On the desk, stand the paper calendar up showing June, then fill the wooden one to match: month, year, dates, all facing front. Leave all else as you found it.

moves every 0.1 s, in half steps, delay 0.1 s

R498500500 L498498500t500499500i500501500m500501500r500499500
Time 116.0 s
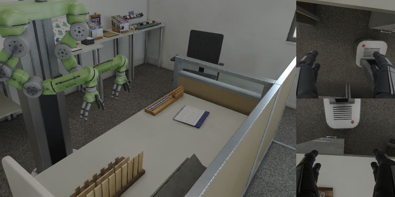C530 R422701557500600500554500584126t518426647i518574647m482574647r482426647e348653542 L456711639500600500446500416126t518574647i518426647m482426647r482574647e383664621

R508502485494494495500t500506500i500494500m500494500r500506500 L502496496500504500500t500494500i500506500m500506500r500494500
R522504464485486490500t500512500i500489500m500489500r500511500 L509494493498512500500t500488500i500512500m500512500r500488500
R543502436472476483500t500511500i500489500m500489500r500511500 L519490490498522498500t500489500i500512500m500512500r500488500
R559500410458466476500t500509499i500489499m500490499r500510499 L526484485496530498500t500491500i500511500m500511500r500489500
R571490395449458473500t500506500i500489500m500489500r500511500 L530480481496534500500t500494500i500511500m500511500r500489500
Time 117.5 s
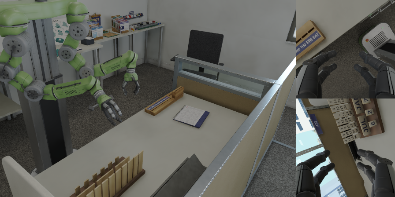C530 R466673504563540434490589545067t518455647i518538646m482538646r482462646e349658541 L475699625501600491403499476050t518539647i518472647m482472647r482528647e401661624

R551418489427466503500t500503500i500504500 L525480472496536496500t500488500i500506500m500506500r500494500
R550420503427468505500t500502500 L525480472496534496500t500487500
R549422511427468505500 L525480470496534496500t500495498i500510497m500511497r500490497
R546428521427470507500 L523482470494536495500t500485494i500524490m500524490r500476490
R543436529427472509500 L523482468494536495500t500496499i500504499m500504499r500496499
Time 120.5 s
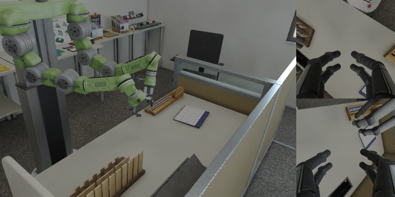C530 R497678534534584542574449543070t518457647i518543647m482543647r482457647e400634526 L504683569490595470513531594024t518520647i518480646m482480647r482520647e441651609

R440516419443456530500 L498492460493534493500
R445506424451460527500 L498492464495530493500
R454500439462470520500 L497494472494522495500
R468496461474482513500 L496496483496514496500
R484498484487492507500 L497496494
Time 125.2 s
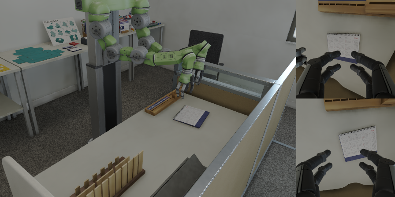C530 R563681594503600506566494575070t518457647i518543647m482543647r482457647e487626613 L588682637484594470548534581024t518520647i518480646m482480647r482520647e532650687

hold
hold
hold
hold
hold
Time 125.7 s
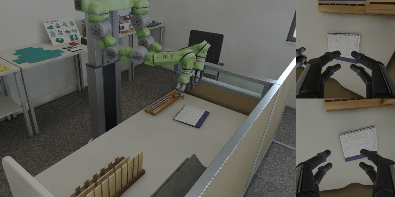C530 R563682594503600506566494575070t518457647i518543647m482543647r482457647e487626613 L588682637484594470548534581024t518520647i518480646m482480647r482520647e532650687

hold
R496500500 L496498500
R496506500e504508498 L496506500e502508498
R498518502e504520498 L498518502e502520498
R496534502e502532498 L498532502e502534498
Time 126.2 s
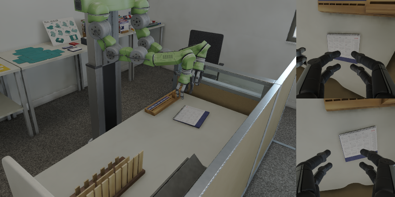C530 R563683593503600506566494575070t518457647i518543647m482543647r482457647e487627613 L588683636484594470548534581024t518520647i518480646m482480647r482520647e532651687

R498546500e502540498 L498544500e502542498
R496554500e502548498 L496554500e502550498
R496550500e502548498 L496552500e502550498
R496546500e502546498 L498544500e502546498
R498540500e504544498 L498540500e504542498
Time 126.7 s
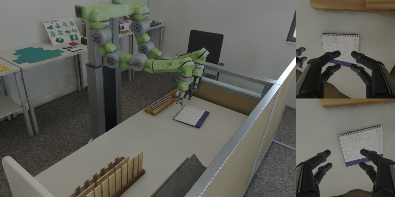C530 R563695594503600506566494575070t518457647i518543647m482543647r482457647e487638613 L588696637484594470548534581024t518520647i518480646m482480647r482520647e532662687

R496544500e504544498 L496542502e502544498
R496544500e502544498 L496544502e502546498
R496542500e502544498 L496542500e502544498
R498542500e504544498 L498542500e504544498
R498544502e504544498 L498542500e502544498
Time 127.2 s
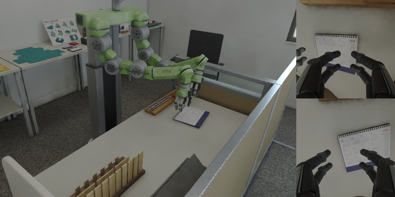C530 R563707593503600506566494575070t518457647i518543647m482543647r482457647e487650613 L588707637484594470548534581024t518520647i518480646m482480647r482520647e532674687

R496542502e502542498 L498540500e502544498
R496540500e502542498 L496540500e502542498
R496540500e502542498 L496540500e502542498
R498534500e504538498 L496534502e504538498
R498522500e504528498 L498520500e504528498
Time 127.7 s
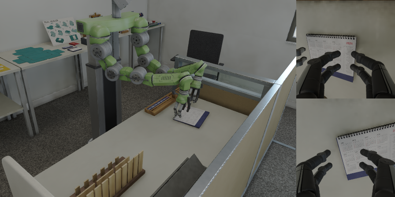C530 R563718593503600506566494575070t518457647i518543647m482543647r482457647e487661613 L588719636484594470548534581024t518520647i518480646m482480647r482520647e532685687

hold
hold
L496498502
hold
hold
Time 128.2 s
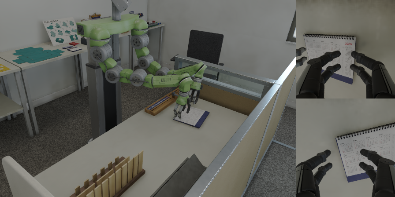C530 R563720593503600506566494575070t518457647i518543647m482543647r482457647e487665613 L588720637484594470548534581024t518520647i518480646m482480647r482520647e533689687

R497516508505488494500 L497522510
R499532514509474489500 L496542518
R498542516511472487500 L496546516
R499538512509476489500 L497532508
R499534508505486492500 L496524502
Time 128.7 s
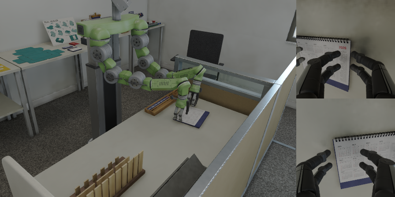C530 R563727596508599512552485584070t518457647i518543647m482543647r482457647e485669613 L588728639484594470548534581024t518520647i518480646m482480647r482520647e531693689

R500524504 L496518500500498500500
R498512502
hold
R498504502
hold
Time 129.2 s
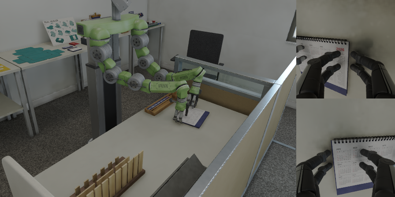C530 R564730597510599514548483586070t518457647i518543647m482543647r482457647e484673613 L588731639484594469547534581022t518518646i518480646m482480647r482520647e530695689

R498504502502500500500 Lt500502501
R498502504 L494502497t500503501
R499502506r500500499 L493500493
R503502510 L491500489t500503501
R503500512 L487500487
R497500506502502500500r500501500 L485500486500502500500
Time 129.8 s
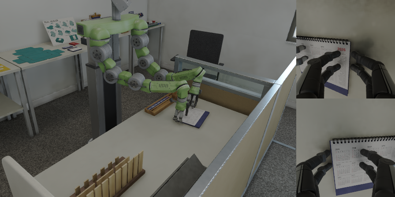C530 R564730598510599514548483586071t518456647i518543647m482543647r482456646e484672613 L587730638484594470547534581024t518520646i518480646m482480647r482520647e530694689

R488500499502504498500t500502500 L484502484500504500500
R477500492502506498500t500504500i500494500m500495500r500507501 L480504480498506502500r500497499
R471502487500508500500t500510499i500487498m500487498r500515499 L476504475498506502500
R468502483500508500500t500515498i500480497m500480496r500523497 L473504471498508500500t500499500r500496499
R466500482502508498500t500512499i500487498m500487498r500518498 L469504467498508500500t500498500r500495499
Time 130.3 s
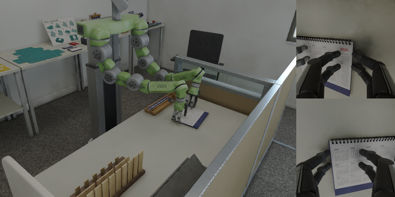C530 R561730597510599513551483584065t518457647i518538646m482538647r482457646e481674613 L584730635484594471550534580026t518523647i518480646m482480647r482523647e529694687

R464498482502510498500t500511499i500492499m500492499r500515498 L467504465498508502500t500495499i500504499m500505499r500492498
R465498484502510500500t500506500i500501501m500501501r500509500 L466506462498510502500t500491497i500509497m500509497r500487496
R465498484502510500500t500504500i500504501m500504501r500506500 L464506462498510502500r500488496
R465498484502510498500t500502500i500506501m500506501r500505500 L464504460498510502500
R465498484502510498500i500506501m500506501r500505500 L466502460496510502500t500493499i500502500
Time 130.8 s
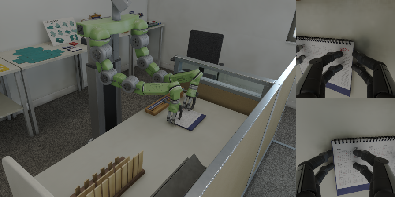C530 R551731591511599513558483580048t518462646i518527645m482527645r482462646e473678612 L578730628482595473556532576019t518522646i518487644m482487644r482523646e527694684

R467500485502508500500t500503500i500505501m500505501r500505500 L466500462496508502500
R471500487502508500500i500504501m500504501r500505500 L469500467498508502500
R475500489502508498500t500504500 L471502471498508502500
R479500492i500502500m500502500r500506499 L477502473498506502500r500492498
R482500494502504500500t500504500r500506500 L480500480498504502500
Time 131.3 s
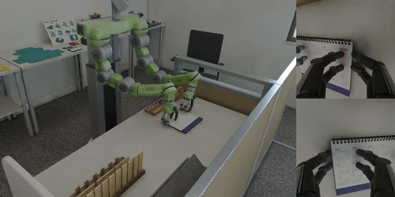C530 R543730585512599512564483575059t518459647i518533646m482533646r482459647e467680612 L572730620480595474562533571016t518521646i518489644m482489644r482521646e526694680

R485496490r500506500 L491498493
R489494487i500501500m500501500 L504494502t500496499i500498500m500498501r500495499
R509494475 L525492489i500498501r500496500
R532494463 L541494470i500495501m500495502r500499500
R547498455t500499500i500505501m500504501r500498500 L548498459t500503501i500492502m500492502r500504501
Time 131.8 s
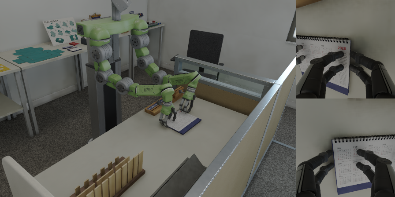C530 R541730582512598512565483574057t518462647i518535646m482535646r482463647e466680610 L573730618479594474563534570013t518517645i518488644m482488644r482516645e527692679

R549500453t500495500i500508501m500508501r500493500 L549500455r500504501
R549498455i500507500m500507500 L547498455t500503501
R542496460 L542496460r500502501
R527496477 L527494477
R507496491
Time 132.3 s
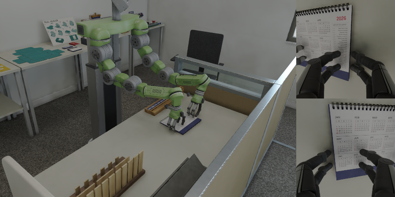C530 R554730570512598513565482574068t518458647i518542647m482542647r482457647e479671601 L586730606478594474563534570024t518520646i518480646m482480646r482519646e538680670

hold
L496498502
hold
R500500502
R502504504 L498504502
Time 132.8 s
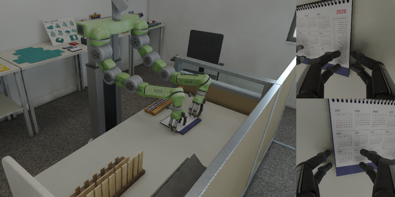C530 R555730569512598512565483574069t518458647i518543647m482543647r482457647e480670600 L587730605479594474563534570024t518520647i518480646m482480646r482520647e539679669

R501508506 L498506504
R501506506 L496504504
R503504508 L494502499
R507504511r500501500 L491502493
R507502513500498498500 L489502491
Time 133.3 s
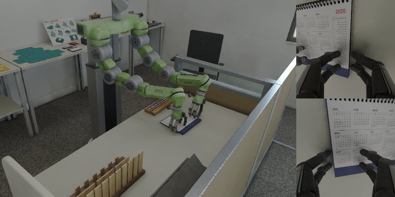C530 R556730570512599512565483574069t518457647i518543647m482543647r482456647e481670601 L587731605479594474563534570023t518519646i518480646m482480646r482520647e539679669

R505498511498498496500 L488498495496498498500t500502501
R501494508497500494500r500502500 L490494497494498495500
R499490506495500491500r500504500 L492490499493500493500
R497486506493500489500t500504500r500505500 L494488501491502493500r500497499
R497484508493500489500 L494484501491500491500t500498499r500496499
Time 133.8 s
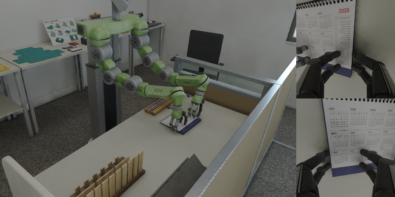C530 R557730571515598509564483575072t518454647i518543647m482543647r482454647e479672603 L586730604482594471564533570027t518523647i518480646m482480646r482523647e537682670

R495482508493500487500t500505500r500506500 L492484503489500493500t500497499
R493482505504498482500 L494484503484502498500r500495499
R492482501515496475500t500506499r500507500 L496488504479504506500t500496499
R492480499519494470500r500507500 L498488504475504509500r500494498
R492482499521494470500t500506499e463526486 L496490504475504509500t500495499
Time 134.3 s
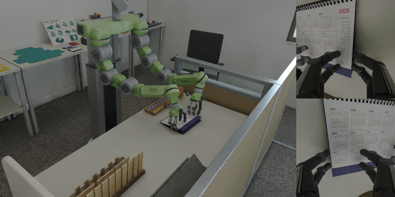C530 R556726571528595510561474575071t518455647i518543647m482543647r482455647e472678604 L585726605484591461565539565026t518522647i518480646m482480646r482523647e534687674

R492482501521494470500r500507500 L496490504475504509500r500493498
R490482501521492470500t500506500 L496488504475506511500t500495499
R490480501521492468500r500508499 L496488504475506511500
R490484501521490468500 L496490504475506511500r500494499
R488486499521490470500r500499500 L499492506475506509500r500500501
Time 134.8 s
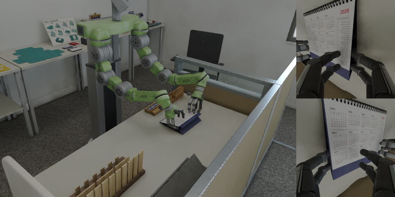C530 R554721571550582528546447571067t518459646i518543647m482543647r482460647e463683602 L585724606475579444564557552023t518519646i518480646m482480646r482518646e536690680

R488486497521490472500t500501500r500495500 L499490506477506510500t500499500r500503501
R486486497521490472500t500500501 L499492508477506510500t500501500r500504501
R486488497519490472500t500499500r500497500 L499490508477508510500t500502500
R484488496519490472500t500498500 L499492508477508510500
R486490497519490474500t500498500 L497492508479506508500
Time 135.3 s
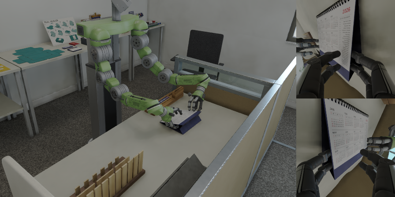C530 R551717571565560546524426563066t518460647i518543647m482543647r482458646e457686598 L585721607465563430561572534023t518519646i518480646m482480646r482519646e538691685

R490492497512494481500t500498500 L497494506485504505500t500501500
hold
Rt500499500
hold
hold
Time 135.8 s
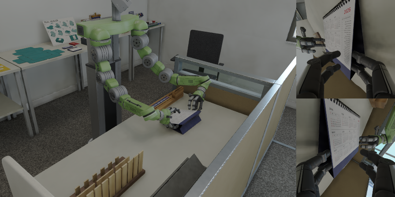C530 R550716570570547554511418557069t518457647i518543647m482543647r482457646e456687596 L585720608461554426559577524025t518521646i518480646m482480646r482520647e539691686

hold
L500500502
hold
hold
hold
hold
hold
hold
Le504468496
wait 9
R498500502
Re502494496 L498500502e502492498
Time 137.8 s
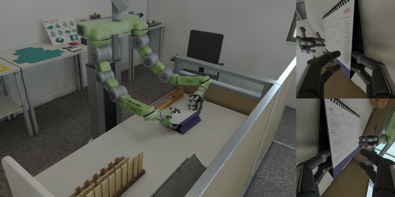C530 R550716570570547554511418557069t518457647i518543647m482543647r482457646e456687596 L585720608461554426559577525025t518520646i518480646m482480646r482520647e539691686

Re504488496 Le502484498
Re504480496 Le502476498
R498500500e504476496 Le502470498
Re504472496 Le504466498
Re504470496 Le504462496
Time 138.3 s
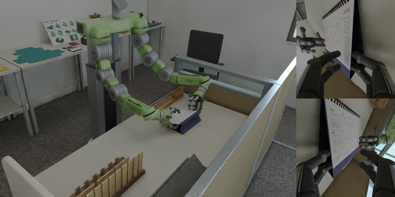C530 R550716570570547554511418557069t518457647i518543647m482543647r482457646e456684595 L585720608460554426559577525025t518520646i518480646m482480646r482520647e539687686

Re504470496 Le504460496
Re504470496 Le506460497
Re504470496 Le506462497
R498498502e505472494 Le506462497
Re507472495 Le509462495
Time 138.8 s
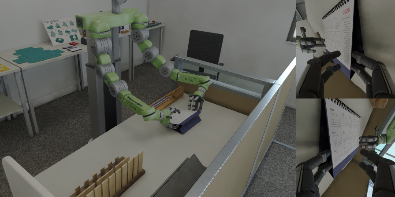C530 R550716570570547554511418557069t518457647i518543647m482543647r482457646e456677595 L585721608460554426559577524025t518520646i518480646m482480646r482520647e540677686

R498498502e507472495 L498496502e509464495
Re505480494 Le506474497
hold
R498498502
hold
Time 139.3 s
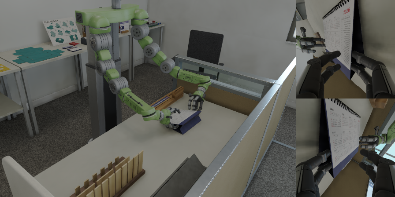C530 R550716570570547554511418557069t518457647i518543647m482543647r482457646e457671594 L585720608460554426559577524025t518520646i518480646m482480646r482520647e540670686

hold
L507502507498502504500
L513506511495500508500
L507506509493490507500
L494504499491480507500
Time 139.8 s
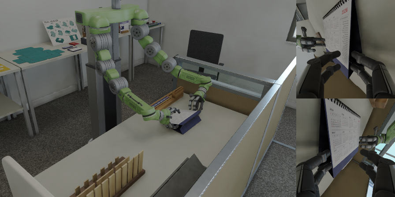C530 R550716570570547554511418557069t518457647i518543647m482543647r482457646e456672594 L587721609459552425557579523025t518520646i518480646m482480646r482520647e544667685

L486502497491474507500
L486500495489472507500
L486502495489472509500
L486504495487472509500
L489504493487472509500
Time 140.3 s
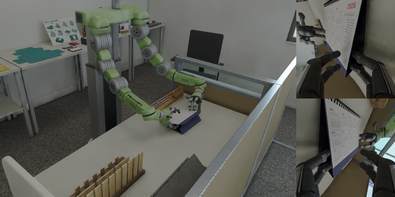C530 R550716570570547554511418557070t518457647i518543647m482543647r482457646e456672594 L585722607473543414546585528025t518520646i518480646m482480646r482520647e532679691

L488504495489474507500
L492500497493484505500
L494498499
hold
hold
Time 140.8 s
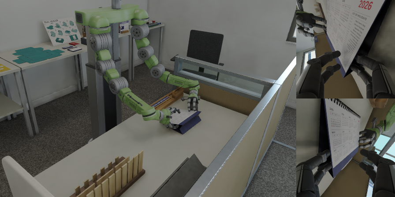C530 R550716570570547554511418557070t518457647i518543647m482543647r482457646e457671594 L584723606486535407536589529025t518520646i518480646m482480646r482520647e523685694

Lt500498500i500502500m500502500r500497500
Lt500496500i500504500m500504500r500495500
Lt500496500i500504500r500495500
Lt500496500i500504500m500504500r500495500
Lt500496500i500504500m500504500r500495500
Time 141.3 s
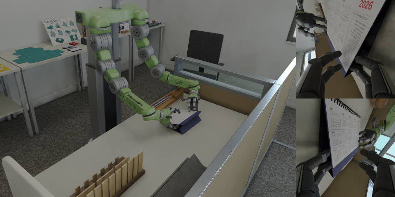C530 R550716570570547554511418557070t518457647i518543647m482543647r482457646e457671594 L584723606486535407536589528018t518517646i518483646m482483646r482516647e523685694

Lt500496500i500504500m500504500r500495500
Lt500496500i500504500m500504500r500495500
Lt500496500i500504500m500504500r500495500
Lt500496500i500504500m500504500r500495500
Lt500496500i500505500m500504500r500495500
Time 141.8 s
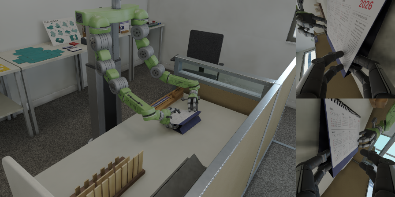C530 R550716570570547554511418557070t518457647i518543647m482543647r482457646e457671594 L584723606486535407536589528007t518511646i518488646m482488646r482510647e523685694

Lt500496500i500505500m500504500
Lt500496498i500506497m500506497r500492496
Lt500486492i500521488m500521488r500477487
Lt500476485i500534477m500534477r500465475
Lt500474484i500537474m500537475r500462472
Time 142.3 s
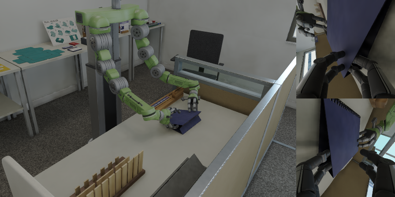C530 R550716570570547554511418557070t518457647i518543647m482543647r482457646e457671594 L584723606486535407536589528000t518507645i518492646m482492646r482506646e523685694

Lt500475485m500536475
Lt500476485
hold
Rr500503500
hold
Rt500502500r500504500
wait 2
R482498484500514500500t500495500i500506500m500507500r500498501
